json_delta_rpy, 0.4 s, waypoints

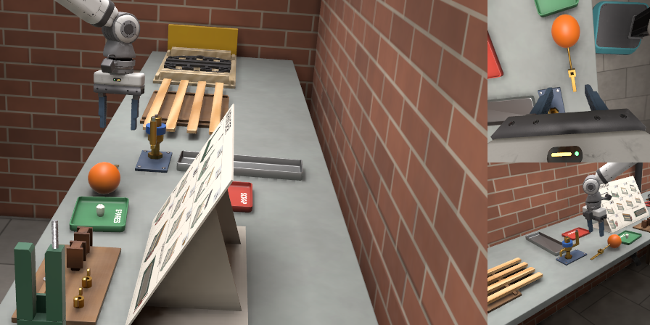R 437 350 127, 2 -10 -99, -99 -13 -1, 62. Camera 1023 -1226 636, -16 93 -33, 98 20 7

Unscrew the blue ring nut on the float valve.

{"arm": {"position": {"x": 31.8, "y": 78.3, "z": 42.7}, "rotation": {"roll": 3.4, "pitch": 0.6, "yaw": -6.1}}}
